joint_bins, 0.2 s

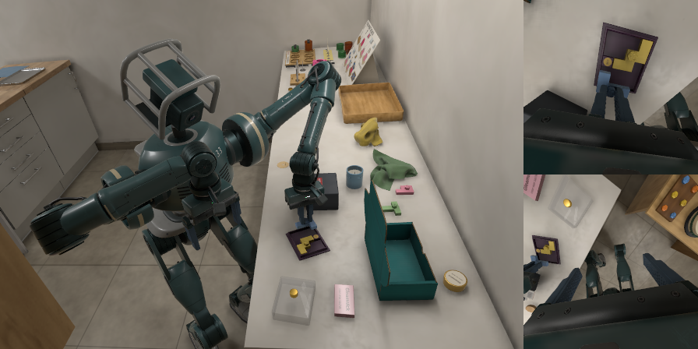R joints 125 34 -90 108 -56 99 -103, 352 -103 244, 0 0 -100, 0 -100 0, 110. L joints -37 135 36 133 111 -60 42, 330 209 62, 0 0 -100, -39 -92 0, 15. Torso joints 267. Base. Camera 952 -368 851, -67 46 -58, 63 77 -11

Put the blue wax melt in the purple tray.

128 128 128 128 128 128 128 255 124 126 131 128 126 126 129 26 128 128 128 128
